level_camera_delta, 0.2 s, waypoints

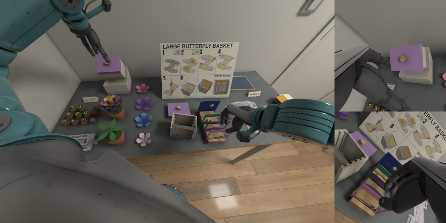R 224 369 215, 0 100 0, -8 0 100, 20, tips 15 29 124, 22 64 125, 4 64 125. L -274 224 461, 14 99 6, 72 -6 -69, 96, tips 15 12 123, 21 -106 124, 4 -106 125. Base. Camera 509, 0 79 61, 100 0 0

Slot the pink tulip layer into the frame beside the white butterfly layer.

R502510500500500500501t500500500i500500500m500500500 L500500500 B500500500
